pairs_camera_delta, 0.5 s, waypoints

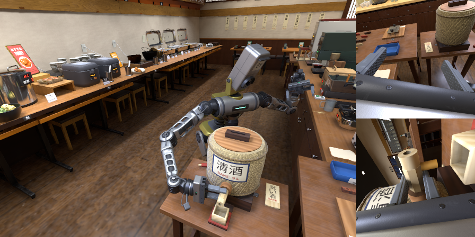R 183 308 762, 96 11 -27, 3 89 45, 28. L 698 -129 1077, -37 67 -64, -79 14 60, 110. Base. Camera 1446, -3 -89 -45

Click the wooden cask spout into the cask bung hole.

R: position x=+0 y=+0 z=+0 grip=+21 | L: position x=+0 y=+0 z=+0 | base forward=+0 left=+0 turn_left=+0.0
